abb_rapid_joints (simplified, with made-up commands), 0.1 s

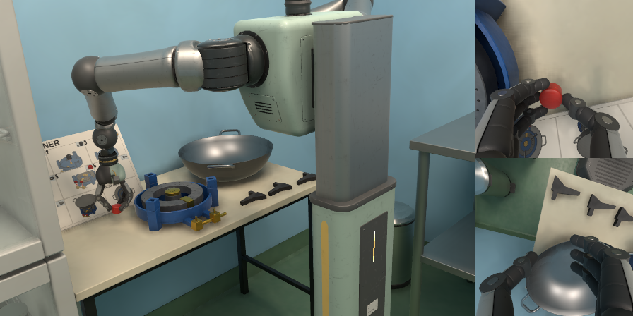R joints 124 59 -133 112 -72 10 29, 474 -361 237, 0 0 -100, -34 94 0, 48, tips 0 -33 145, 23 32 146, 0 32 146, -23 32 146. L joints 89 34 -124 73 -57 8 23, 599 307 59, 1 1 -100, 32 95 2, 28, tips 0 20 143, 23 -15 144, 0 -26 147, -23 -15 144. Torso joints 742. Base. Camera -767 910 684, 73 -61 -32, -66 -75 -7
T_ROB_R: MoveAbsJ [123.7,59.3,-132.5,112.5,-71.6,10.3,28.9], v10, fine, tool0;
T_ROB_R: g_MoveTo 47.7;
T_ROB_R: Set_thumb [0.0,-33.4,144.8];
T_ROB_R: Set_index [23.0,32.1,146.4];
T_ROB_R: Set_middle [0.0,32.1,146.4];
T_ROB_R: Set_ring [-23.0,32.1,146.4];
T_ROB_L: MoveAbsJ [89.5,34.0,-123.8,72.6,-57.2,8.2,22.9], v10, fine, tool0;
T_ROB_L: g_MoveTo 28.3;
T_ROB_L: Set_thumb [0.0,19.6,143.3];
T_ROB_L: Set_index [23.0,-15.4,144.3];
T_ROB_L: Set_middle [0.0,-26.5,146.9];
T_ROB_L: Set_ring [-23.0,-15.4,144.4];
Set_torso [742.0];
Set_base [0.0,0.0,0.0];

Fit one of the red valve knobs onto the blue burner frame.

T_ROB_R: MoveAbsJ [123.5,59.5,-132.1,112.5,-71.8,10.2,28.9], v20, fine, tool0;
T_ROB_R: g_MoveTo 47.8;
T_ROB_R: Set_thumb [0.0,-33.3,144.9];
T_ROB_R: Set_index [23.0,32.5,146.6];
T_ROB_R: Set_middle [0.0,32.5,146.6];
T_ROB_R: Set_ring [-23.0,32.5,146.6];
T_ROB_L: MoveAbsJ [95.9,38.4,-124.6,87.1,-59.5,5.2,24.3], v600, fine, tool0;
T_ROB_L: g_MoveTo 13.6;
T_ROB_L: Set_thumb [0.0,9.8,139.7];
T_ROB_L: Set_index [23.0,-14.1,144.3];
T_ROB_L: Set_middle [0.0,-9.5,142.9];
T_ROB_L: Set_ring [-23.0,-14.0,144.0];
